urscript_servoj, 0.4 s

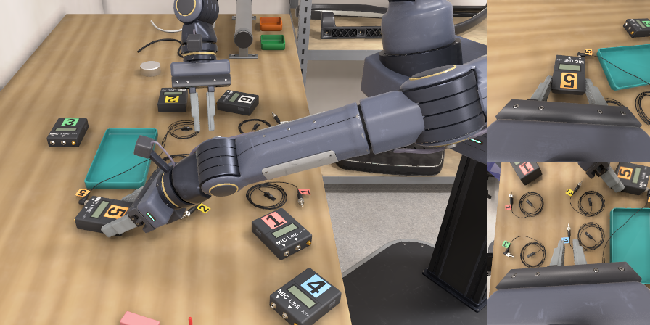R joints 22 40 -12 99 38 37 59, 488 -311 75, 27 45 -85, 85 -53 0, 16. L joints -14 105 42 24 142 -19 -35, 713 -235 19, 50 -64 -59, -79 -62 0, 64. Torso joints 565. Camera 943 403 586, -50 -64 -58, -79 61 0
servoj([0.3805, 0.7019, -0.2013, 1.7293, 0.6692, 0.6454, 1.0249]) # right
rq_move(218) # right
servoj([-0.2378, 1.8317, 0.7295, 0.4259, 2.4825, -0.3272, -0.6110]) # left
rq_move(107) # left
set_torso([0.565])

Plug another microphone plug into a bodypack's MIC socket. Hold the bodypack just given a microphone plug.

servoj([0.3799, 0.7013, -0.2014, 1.7302, 0.6690, 0.6445, 1.0251]) # right
servoj([-0.2383, 1.8323, 0.7300, 0.4238, 2.4819, -0.3309, -0.6115]) # left
rq_move(63) # left
